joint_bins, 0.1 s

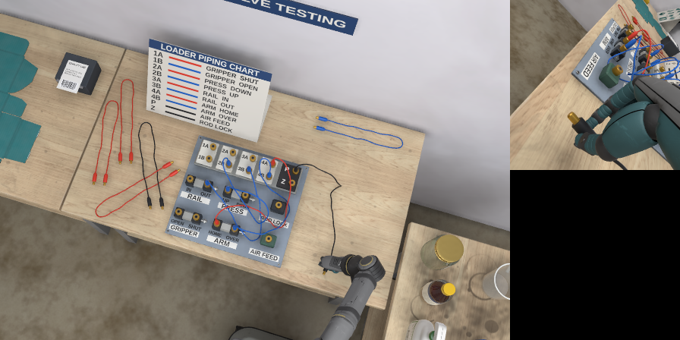R joints 27 25 10 90 33 76 -114, 467 -41 83, 0 0 -100, 10 100 0, 2, tips 14 30 104, 13 52 106, 6 37 53. Torso joints 495. Base. Camera 160 140 1957, 28 7 -96, 29 -96 2

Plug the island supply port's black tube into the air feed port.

128 128 128 128 128 128 128 0 128 128 128 128 128 128 128 128 128 128 125 128 128
